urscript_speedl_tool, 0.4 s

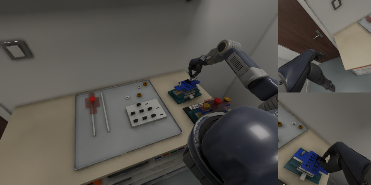R 314 449 611, 0 100 -1, -42 0 91, 0, tips 15 37 124, 16 58 125, 6 45 63, -10 43 56, -22 42 51. L -562 260 -60, 0 100 0, 56 0 -83, 96, tips 15 12 123, 21 -106 124, 4 -106 125, -13 -107 122, -28 -104 102. Base. Head -34 44. Camera 606, 0 70 72, 100 0 0

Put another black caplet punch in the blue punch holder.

speedl(in_tool([-0.012, 0.002, 0.045, 0.00, 0.00, 0.00]), a=5) # right
rq_move(255) # right
set_thumb([0.000, 0.000, 0.000]) # right
set_index([0.000, 0.000, 0.000]) # right
set_middle([0.000, 0.000, 0.000]) # right
set_ring([0.000, 0.000, 0.000]) # right
set_little([0.000, 0.000, 0.000]) # right
speedl(in_tool([0.000, 0.000, 0.000, 0.00, 0.00, 0.00]), a=5) # left
rq_move(0) # left
set_thumb([0.000, 0.000, 0.000]) # left
set_index([0.000, 0.000, 0.000]) # left
set_middle([0.000, 0.000, 0.000]) # left
set_ring([0.000, 0.000, 0.000]) # left
set_little([0.000, 0.000, 0.000]) # left
set_base([0.000, 0.000, 0.000])
set_head([0.00, 0.00])
